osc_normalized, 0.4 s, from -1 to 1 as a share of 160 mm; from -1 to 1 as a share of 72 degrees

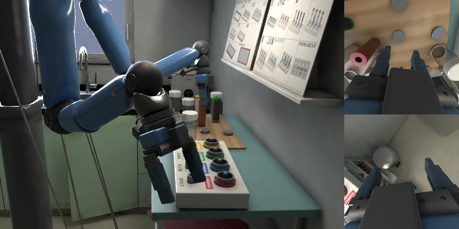R 376 -485 178, 34 -32 -88, -68 -73 0, 94. L 553 284 155, 12 -6 -99, -39 -92 1, 45. Base. Camera 310 -1028 486, 7 96 -28, 100 -7 2

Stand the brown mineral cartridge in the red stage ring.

[0.000, 0.000, 0.000, 0.000, 0.000, 0.000, -1.00, 0.029, 0.476, 0.093, -0.004, -0.007, -0.001, 0.04, 0.000, 0.000, 0.000]
